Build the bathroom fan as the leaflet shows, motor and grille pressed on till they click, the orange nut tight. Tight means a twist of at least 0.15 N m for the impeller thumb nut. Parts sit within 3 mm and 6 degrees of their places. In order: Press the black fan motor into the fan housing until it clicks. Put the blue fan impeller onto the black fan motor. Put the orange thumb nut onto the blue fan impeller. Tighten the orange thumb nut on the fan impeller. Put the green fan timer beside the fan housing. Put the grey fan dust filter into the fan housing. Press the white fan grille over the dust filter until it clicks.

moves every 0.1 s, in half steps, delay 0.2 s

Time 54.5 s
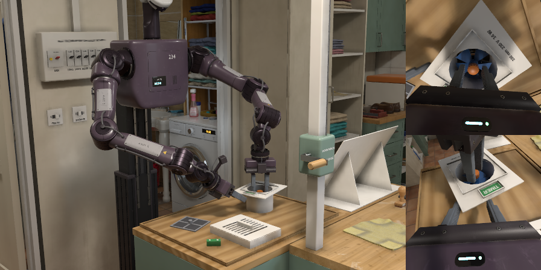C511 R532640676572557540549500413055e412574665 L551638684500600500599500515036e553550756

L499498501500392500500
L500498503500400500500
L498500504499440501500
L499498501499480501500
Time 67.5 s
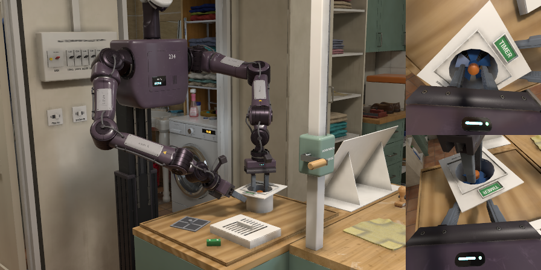C511 R532640676572557540549500413055e412574665 L551639685499600500403499477035e556532750

L497498503500392500500
L499498501500392500500
L499498501500394500500
L499500501500394500500
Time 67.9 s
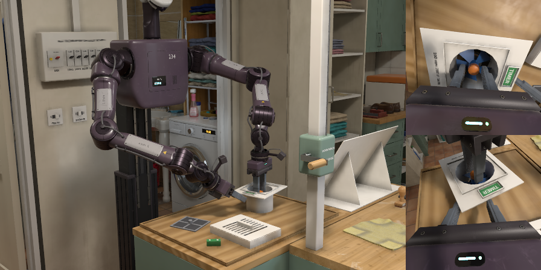C511 R532640676572557540549500413055e412574665 L551639685500600500450500413035e556538752

L499500501500392500500e493518498
L499498501500392500500
L499498501500394500500
L499498501500394500500
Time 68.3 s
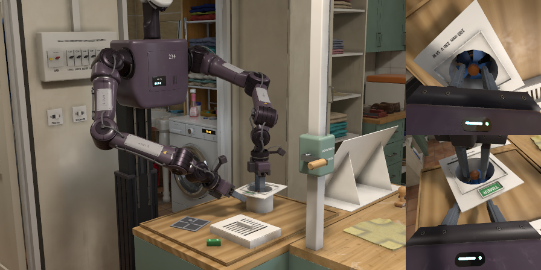C511 R532640677572557540549500413055e412574665 L551639685500600500529500404035e555543754

L497498503500392500500
L497498503500392500500
L499500501500394500500
L500500500501394501500e490510495
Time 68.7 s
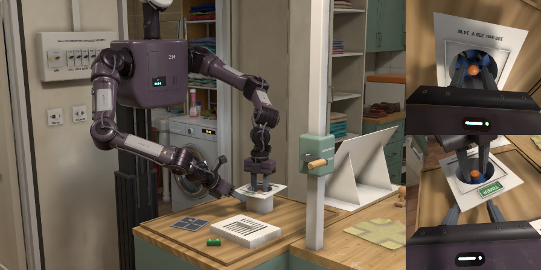C511 R532640676572557540549500413055e412574665 L551639685500600500589500455035e553548756

L500498503501392501500e496500493
L499496501500392500500e499494493
L499498501500392500500
L499498501500394500500e493508498
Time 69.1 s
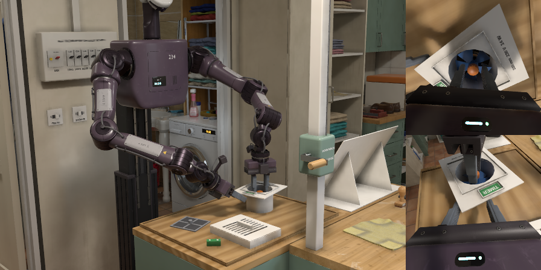C511 R532640676572557540549500413055e412574665 L551639685500600500594500534035e552551756

L498500504500400500500
L498498504500438500500
L497498503500478500500
hold
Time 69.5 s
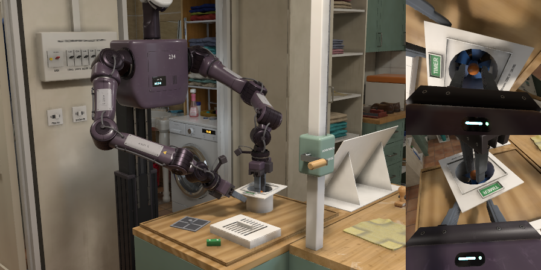C511 R532640676572557540549500413055e412574665 L551639685500600500541500591035e551552756

hold
L499498501500502500466
hold
hold
